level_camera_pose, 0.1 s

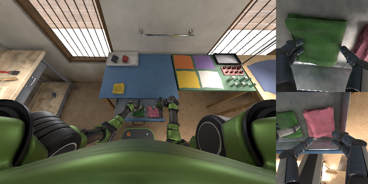R 193 918 270, -9 100 0, 100 9 -1, 46, tips 0 -32 146, 12 31 146, -12 31 146. L 18 1030 282, -2 100 0, 100 2 -1, 90, tips 0 54 145, 12 -53 147, -12 -53 146. Base. Head 0 63. Camera 1705, 0 89 45, 100 0 0
R548730317491600500600509499046t500500500i500500500m500500500 L505757321498600500600502499090t500500500i500500500m500500500 B500500500 E500500

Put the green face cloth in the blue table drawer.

L504755320499600500600501499098t500503500i500494500m500495500 E501500
